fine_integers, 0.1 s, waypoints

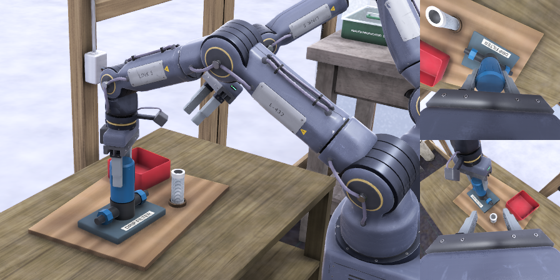R 552 27 247, 46 51 -73, 75 -66 0, 59. L 635 187 130, 0 0 -100, -34 94 0, 53. Base. Camera -222 1300 837, 45 -79 -40, -86 -51 4
55213,2705,24703,-24369,-10965,-9683,5854,63519,18668,12993,-5342,30958,14,5255,0,0,0

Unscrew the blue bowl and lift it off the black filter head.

55145,2715,24758,-24369,-10963,-9679,5854,63414,18600,12977,-18455,25442,20,4771,5,-48,-7
